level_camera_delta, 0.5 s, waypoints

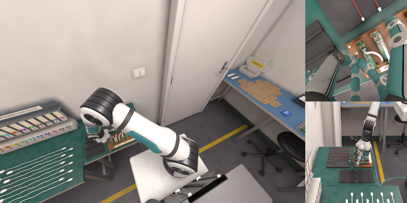R -371 868 323, -6 98 21, 47 21 -86, 0, tips 0 -6 142, 89 -29 145, 6 6 143, -6 5 143, -90 -30 145. Base. Camera 1731, 0 77 63, 100 0 0

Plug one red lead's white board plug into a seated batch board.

R500501500500500500501t500501499i501500500m497499498r503499498l500500500 B500500500
